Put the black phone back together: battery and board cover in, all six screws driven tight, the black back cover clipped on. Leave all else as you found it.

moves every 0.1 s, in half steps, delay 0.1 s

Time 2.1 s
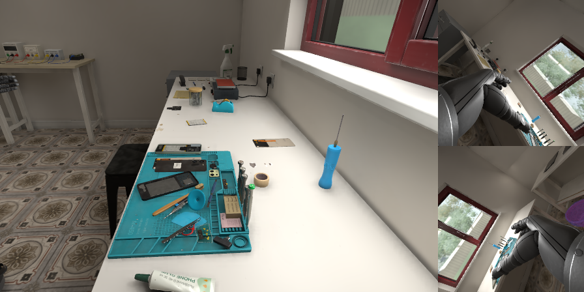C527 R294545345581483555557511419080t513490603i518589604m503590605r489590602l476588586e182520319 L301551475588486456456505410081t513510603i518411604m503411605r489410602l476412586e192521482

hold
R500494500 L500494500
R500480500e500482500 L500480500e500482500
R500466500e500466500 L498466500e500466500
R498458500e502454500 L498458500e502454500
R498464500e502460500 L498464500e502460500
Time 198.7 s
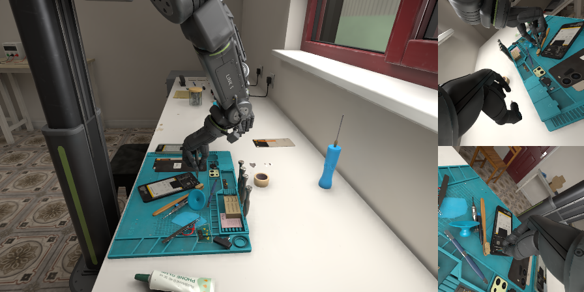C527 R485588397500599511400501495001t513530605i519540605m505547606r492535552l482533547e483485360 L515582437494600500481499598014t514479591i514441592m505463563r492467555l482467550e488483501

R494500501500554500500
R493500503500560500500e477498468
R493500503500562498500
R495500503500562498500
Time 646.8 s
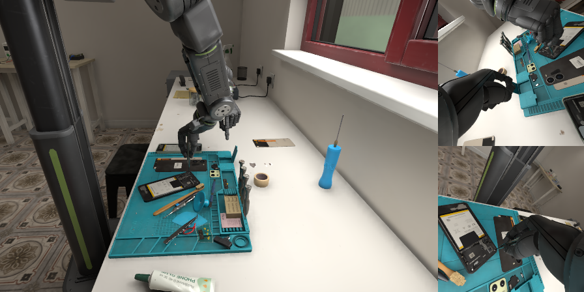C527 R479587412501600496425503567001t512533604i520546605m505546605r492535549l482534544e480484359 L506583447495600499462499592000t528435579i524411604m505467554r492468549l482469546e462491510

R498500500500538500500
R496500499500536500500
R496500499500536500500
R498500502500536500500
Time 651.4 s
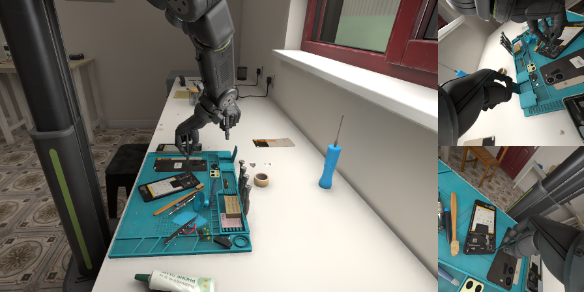C527 R478586412503600501401503484002t512532604i520547605m505547605r492535551l482534546e489484375 L506583447495600499462499592000t528435579i524411604m505467554r492468549l482469546e462491510

R500498502498410500500
R498500502498422500500
R498500502500442500500
hold
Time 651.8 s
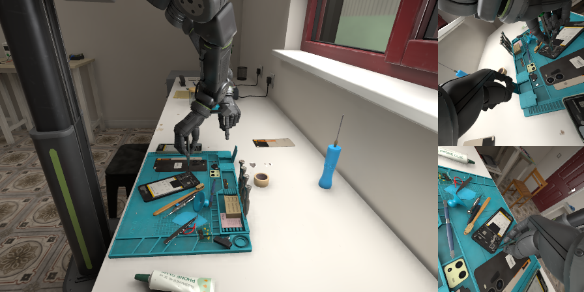C527 R478586412502600502421503438002t512532604i520547605m505547605r492535551l482534546e492484383 L506583447495600499462499592000t528435579i524411604m505467554r492468549l482469546e462491510

R498498502
R498498502
hold
hold
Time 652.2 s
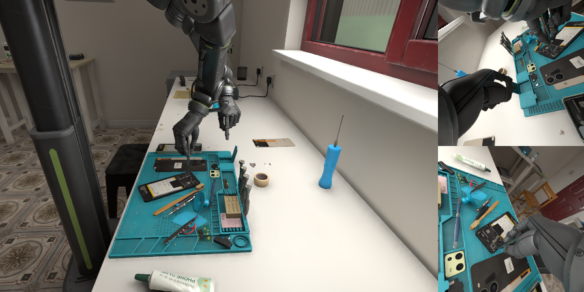C527 R478586412501600502428503431002t512532604i520547605m505547605r492535551l482534546e492484384 L506583447495600499462499592000t528435579i524411604m505467554r492468549l482469546e462491510

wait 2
R500502502
R502504502
R502506502
R500506502
hold
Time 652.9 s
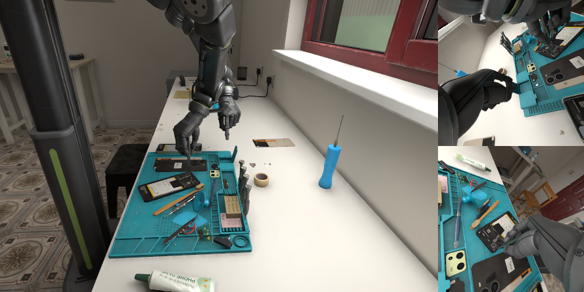C527 R479586412501600502428503431002t512532604i520547605m505547605r492535551l482534546e492485384 L506583447495600499462499592000t528435579i524411604m505467554r492468549l482469546e462491510

R498504502
hold
hold
R498500500i500498500m500499500
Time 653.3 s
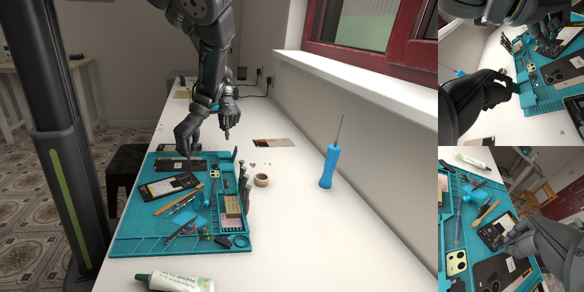C527 R479587412501600502428503431002t512532604i520547605m505547605r492535551l482534546e492485385 L506583447495600499462499592000t528435579i524411604m505467554r492468549l482469546e462491510

hold
hold
hold
hold
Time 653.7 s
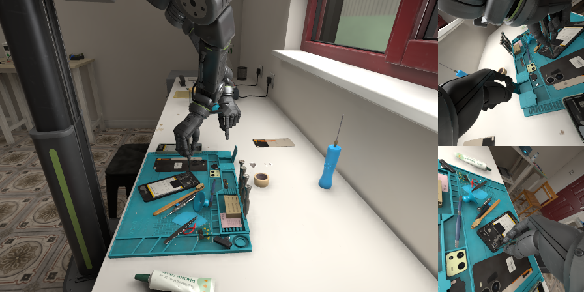C527 R479587412501600502428503431002t512532604i521547606m505547605r492535551l482534546e492485384 L506583447495600499462499592000t528435579i524411604m505467554r492468549l482469546e462491510

hold
hold
Rt501509498i499496499m500497499
R496500499t502510497m500496499r500500498l500500498
R496502499i498495498
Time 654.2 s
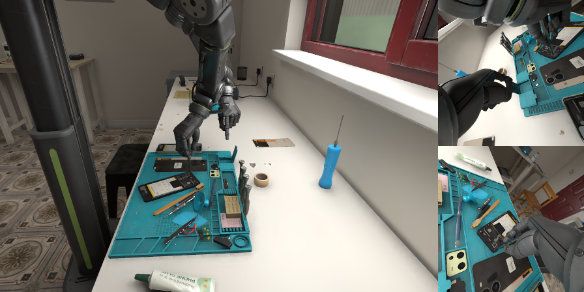C527 R479587412501600502428503431001t512533605i521547606m505547605r492535551l482534546e492485384 L506583447495600499462499592000t528435579i524411604m505467554r492468549l482469546e462491510

R494504499m500496498
Rr500500498l500501498
R496506499t502510496
R498504500498506500500
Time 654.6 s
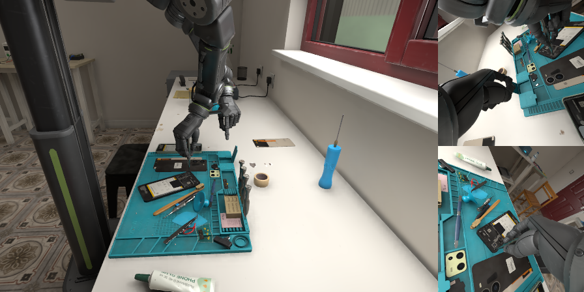C527 R478587412502600502428503431001t512533605i520546605m505546605r492535549l482534544e492485384 L505583447495600499462499592000t528435579i524411604m505467554r492468549l482469546e462491510

R498504500498514500500m500497499r500501499
R498504500500524500500
R498504498500530500500e498500489
R498504498500534500500
